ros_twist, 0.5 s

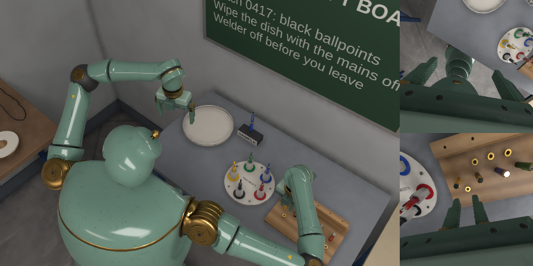R 338 -460 951, 0 1 -100, -35 -94 -1, 24. L 412 -1 1201, 0 0 -100, 0 -100 0, 110. Base. Camera -318 -401 2166, 56 24 -79, 36 -93 -3

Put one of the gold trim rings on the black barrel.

right_twist: {linear: {x: -0.007, y: -0.005, z: -0.083}, angular: {x: 0.00, y: 0.00, z: 0.02}}
right_gripper: {position: 0.024}
left_twist: {linear: {x: 0.000, y: 0.000, z: 0.000}, angular: {x: 0.00, y: 0.00, z: 0.00}}
left_gripper: {position: 0.110}
cmd_vel: {linear: {x: 0.000, y: 0.000}, angular: {z: 0.000}}
